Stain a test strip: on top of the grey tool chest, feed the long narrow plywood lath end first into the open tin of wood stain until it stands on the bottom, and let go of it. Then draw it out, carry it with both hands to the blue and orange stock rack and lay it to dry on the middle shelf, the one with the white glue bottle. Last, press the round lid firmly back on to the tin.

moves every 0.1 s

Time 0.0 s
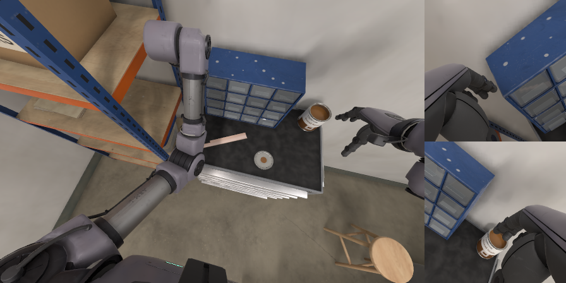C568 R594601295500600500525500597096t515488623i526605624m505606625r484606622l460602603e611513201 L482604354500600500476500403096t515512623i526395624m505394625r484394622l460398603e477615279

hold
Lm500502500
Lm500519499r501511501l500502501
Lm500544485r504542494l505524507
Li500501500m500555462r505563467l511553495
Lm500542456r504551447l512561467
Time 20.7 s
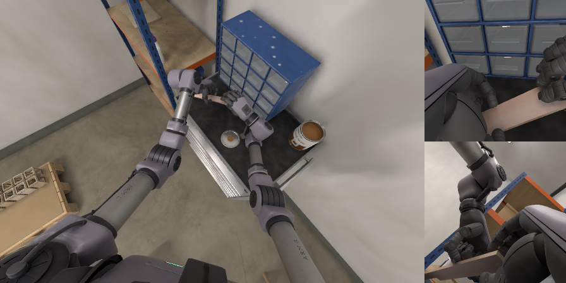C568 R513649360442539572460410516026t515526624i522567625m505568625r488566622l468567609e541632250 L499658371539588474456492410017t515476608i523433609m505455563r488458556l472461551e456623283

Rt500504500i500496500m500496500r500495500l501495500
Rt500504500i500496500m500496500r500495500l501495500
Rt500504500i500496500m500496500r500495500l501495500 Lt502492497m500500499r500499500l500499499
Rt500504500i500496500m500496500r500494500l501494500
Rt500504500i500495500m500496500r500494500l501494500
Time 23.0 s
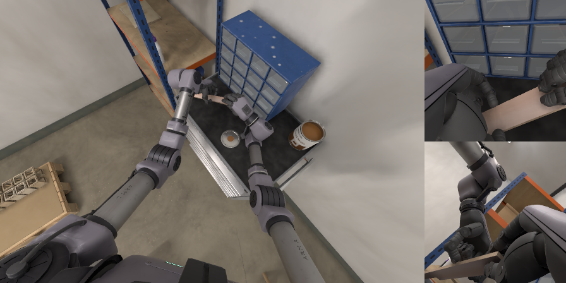C568 R513649360442539572460410516001t515538624i521554626m505555625r489549622l471550610e541632250 L499658371539588474456492410018t515476609i523432610m505455562r488457556l472460550e456623283

Lt500502500i500498500
Lt500502500
Lt500505500i500495500m500500501
Lt500505500i500494500m500501505r500502504l500501504
Lm500502507r500503506l501502506
Lm500502508r500503507l501502506
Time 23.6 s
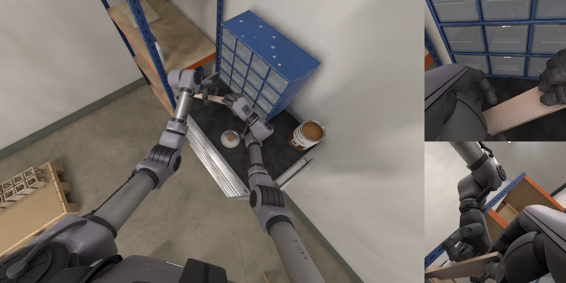C568 R513649360442539572460410516001t515538624i521554626m505555625r489549622l471550610e541632250 L499658371539588474456492410026t515482609i523426610m505457567r488459559l473461554e456623283

Lm500500506r500501506l500501505
Lm500499504
Lm500499503l500500502
Lr500500501
L500501500501500500500
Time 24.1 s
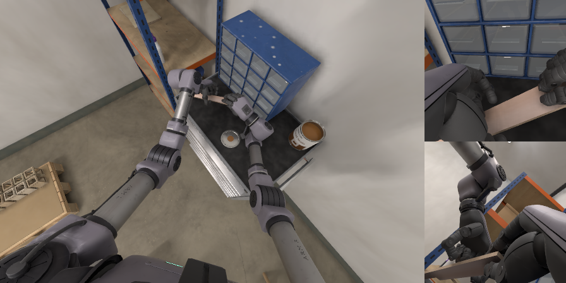C568 R513649360442539572460410516001t515538624i521554626m505555625r489549622l471550610e541632250 L499658371539588474456493410027t515483609i523425610m505456574r489460566l473462559e456623283

L501503500504498500500
L501505500506497500500
L501506500506498500500
L501504500505498500500
hold
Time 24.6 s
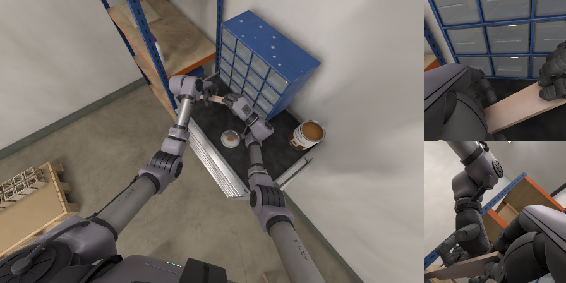C568 R513649360442539572460410516001t515538624i521554626m505555625r489549622l471550610e541632250 L499660371540590483459500409027t515483609i523425610m505456574r489460566l473462559e457627278

hold
hold
L500500500t501497500i500502500
Rt503514495 Lt501493500i500505500
Lt500494500
Li500505500
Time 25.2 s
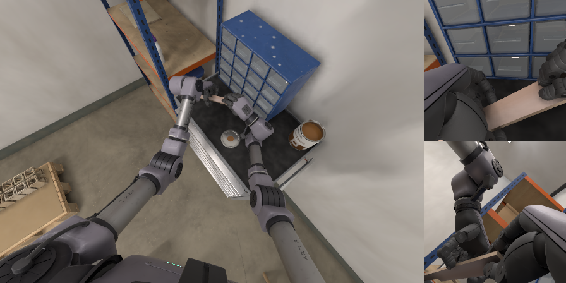C568 R513649360442539572460410516001t515538624i521554626m505555625r489549622l471550610e541632250 L499660371540590483460501408019t515477609i523429610m505456574r489460566l473462559e457628278

Lt500503500i500505500
Li499505500
Lt500500499i500502499
Lt501494498i500504497m500500497r500499498l500500498
Lt501490497i500507496r500500497
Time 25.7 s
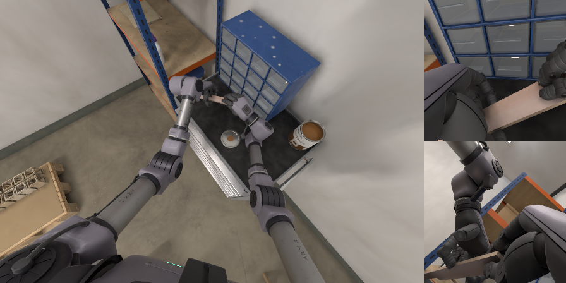C568 R513649360442539572460410516001t515538624i521554626m505555625r489549622l471550610e541632250 L499660371540590483460501408019t516478608i523433609m505456574r489460565l473462559e457628278

Li500508496m500500497l500500497
Lt500490498i499510497m500500497r500500497
Lt501491498m500500497r500500497l500500498
Lt501491498m500500497l500500498
Li499510496m500500497r500500497l500500498
Lm500500497l500499498
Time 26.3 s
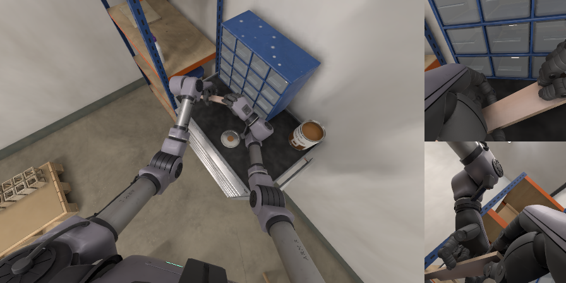C568 R513649360442539572460410516001t515538624i521554626m505555625r489549622l471550610e541632250 L499660371540590483460501408016t515476608i523434610m505456568r489460560l473462554e457628278

hold
R501498500 L500498499m500500497r500499498l500499498
R502495499499500499500 L501495498
R503489497498500498500 L503491497499500498500
R505484496498500497500 L505487495498500496500m500499499r500499499l500499499
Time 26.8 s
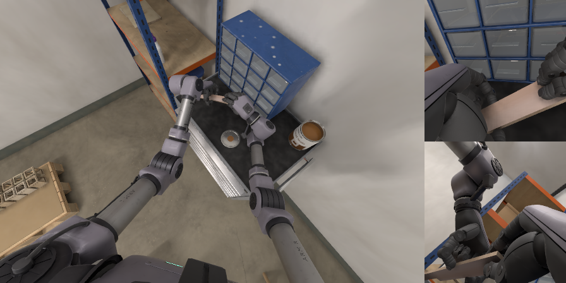C568 R514646360443540571459411518001t515538624i521554626m505555625r489549622l471550610e541634248 L500658370541590483460501408016t515476608i523434610m505456564r488459557l473461552e458628278

R507476494497499495500 L507480492496500495500
R508468492495499493500 L510473490495499493500t501490497i499509496m500499499r500499499
R510459489494499491500 L513465487494498490500t501489497r500499499
R511453487493498489500 L515461484493498489500
R512450486492498488500 L516459482492499488500
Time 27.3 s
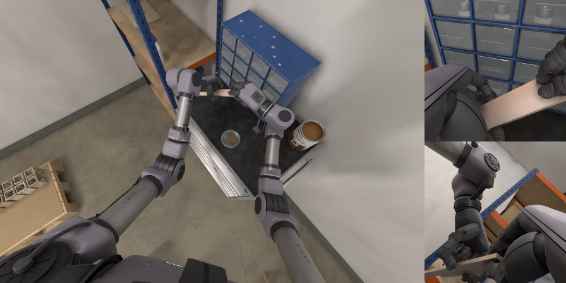C568 R519625354450557565444421526002t515538624i521554626m505556625r489548622l471550610e546637244 L507640362555580475462497407011t515473609i522440609m505455563r488457556l472460551e459628276

R512449487492498489500 L516458482491499487500
R510449487491497488500 L516457482491498487500
R510449487491497487500 L516458483491498487500
R509449488491498487500 L515457483491498486500
R506449489490498487500 L514457483490498485500
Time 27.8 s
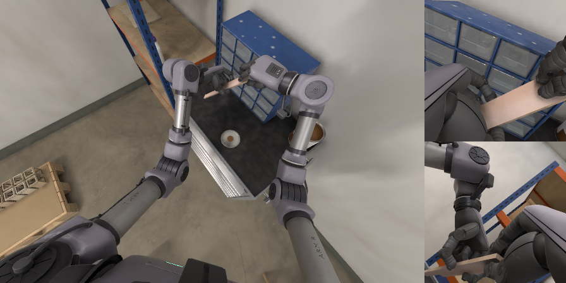C568 R525598346464577553427442535002t515538624i521554626m505556625r489548622l471550610e556627254 L517617352573559466464491407011t515473609i522440609m505454563r488457556l472460551e463628275

R505449490490497486500 L513458483490498485500
R505448490490497485500 L514456483490498484500
R504452490490498486500 L513459484490499485500
R503459491492498488500 L511464486491499487500
R502469494494498491500 L508473490493499490500
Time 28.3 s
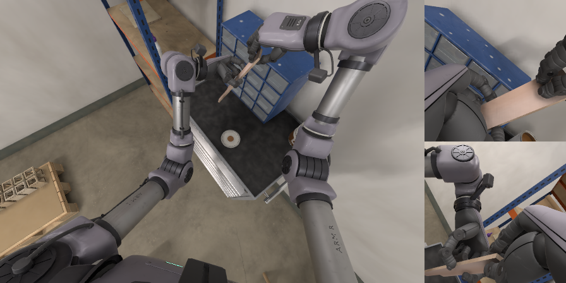C568 R527574341483591537414468539002t515538624i521554626m505556626r489548622l471550610e559603271 L524594342586533460464484408011t515473609i522440609m505454563r488457556l472460551e467627274

R502480496496499495500 L505483494496499494500
R500490498498500498500t504513496i499489496 L502492498498499497500
R500497499
L499501501499500499500
hold
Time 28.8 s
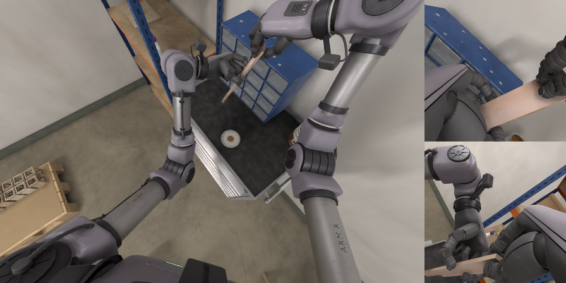C568 R528570340486593534413472540002t515538625i521553626m505556626r489548622l471550610e559597273 L525591341587529460463483409011t515473609i522440609m505454563r488457556l472460551e468626274

R500500500500499500500
hold
hold
B500499500
B499494492
B498487477
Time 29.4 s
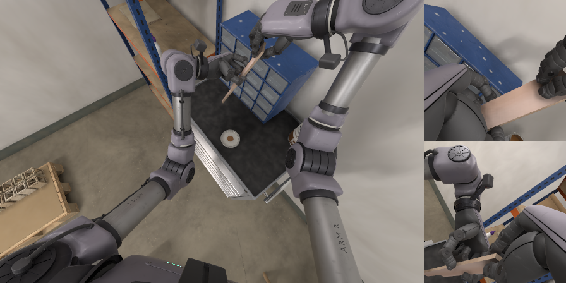C568 R528570340486593534413472540002t515538625i521553626m505556626r489548622l471550610e560596273 L525591341587529460463483409011t515473609i522440609m505454563r488457556l472460551e468626274

B496478461
B494471448
B493466439
B492462432
B491461431
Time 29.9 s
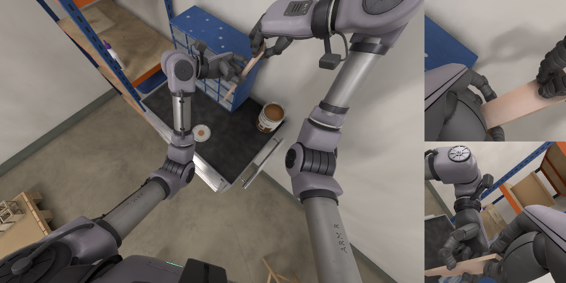C568 R528570340486593534413472540002t515538625i521553626m505556626r489548622l471550610e560596273 L525591341587529460463483409011t515473609i522440609m505454563r488457556l472460551e468626274

L499501501 B492463434
B493467441
B495474452
B496482466
B498490482
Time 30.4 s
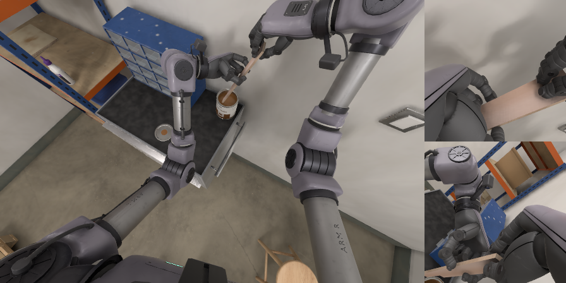C568 R528570340486593534413472539002t515538625i521553626m505556625r489548622l471550610e559596273 L525591341587529460463483409011t515473609i522440609m505454563r488457556l472460551e468626274

hold
hold
hold
hold
hold
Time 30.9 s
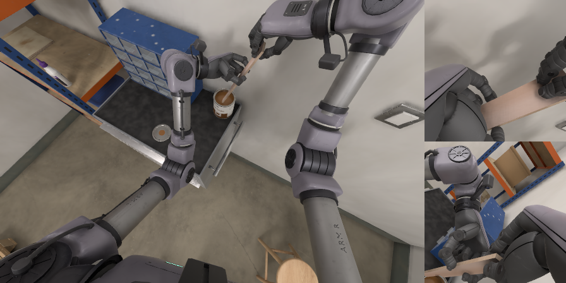C568 R528570340486593534413472539002t515538625i521553626m505556625r489548622l471550610e559596273 L525591341587529460463483409011t515473609i522440609m505454563r488457556l472460551e468626274

R500500500
hold
hold
R499501504 L500501504
R499503509499500498500 L500504508499500498500
R498506516498499497500 L499507515498499497500
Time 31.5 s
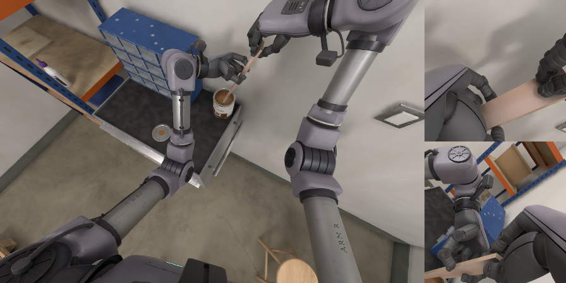C568 R527571343487593533412474539002t515538625i521553626m505556625r489548622l471550610e559595274 L525592343587527459463483409011t515473609i522440609m505454563r488457556l472460551e467626275

R497509523497499496500 L499510521497498496500
R497511527497499495500 L499511525497498495500
R496511528497499495500 L499512526497498494500
R496513528497499495500 L499514526496498494500
R497515526497499495500 L499516524496498495500
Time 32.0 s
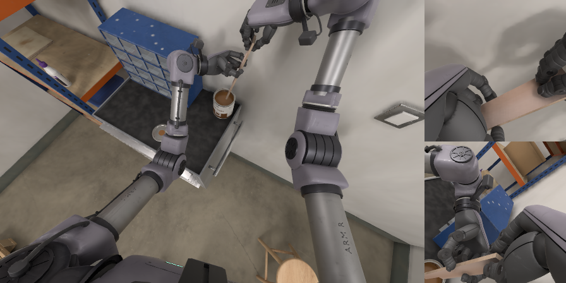C568 R526577357494596527409484538002t515538625i521553626m505556625r489548622l471550610e555585277 L526598356590516460463480409011t515473609i522440609m505454563r488457556l472460551e461624280

R498520518498499496500 L499521518
R499526511 L499526511499499498500
R500532506500500499500 L499532506
R500534502 L500534502
R501535500 L500535501
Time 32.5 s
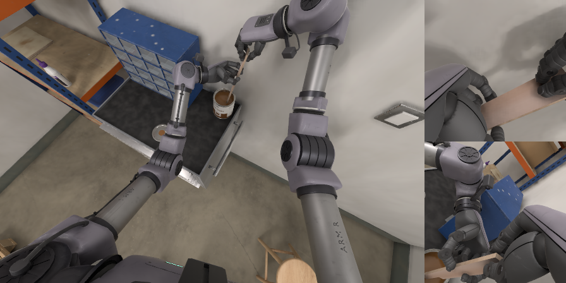C568 R525590362497597525408487538002t515538625i521553626m505556625r489548622l471550610e554588277 L526612361591514460463480409011t515473609i522440609m505454563r488457556l472460551e458626280

R501535499 L499535500
R502531499 L500531500
R503529499 L502528500
R505522499 L504522499
R506517499 L505517499
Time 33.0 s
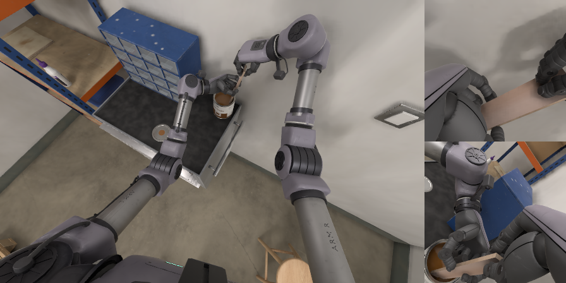C568 R526607361497597526408487538002t515538625i521553626m505556625r489548622l471550610e553599273 L527628360591514461464480409011t515473609i522440609m505454563r488457556l472460551e457629277

R505512499 L504512499
R503509499 L502508500
R502506500 L500505500
L500502501
R500501500 L500501501
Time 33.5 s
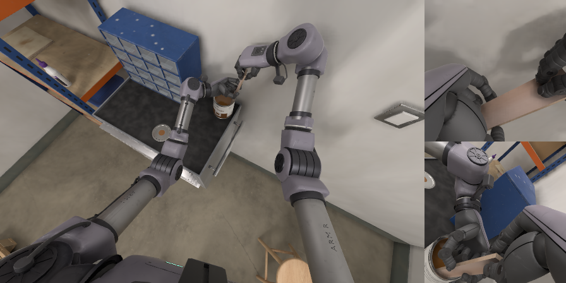C568 R528611361497597526408487538002t515538625i521553626m505556625r489548622l471550610e554602272 L528632360591514461464480409011t515473609i522440609m505454563r488457556l472460551e457629276

hold
Rt503513496m500494497 L499500500
hold
Rt502510497i499492497m500495498
Rt501504499i500497499m500499500 Lt501496499i500501499m500501501r500501502l500500501
Rt501500500i500501500m500501500 Lt500505502i501490502m500501504r500501505l500502505
Rt500499500r500501500l500501500 Lt501512502i502482503m500501506r500502509l501502507
Ri500501500m500501500r500502500l500502500 Lt501512502i502482502m500501505r500502508l500500505
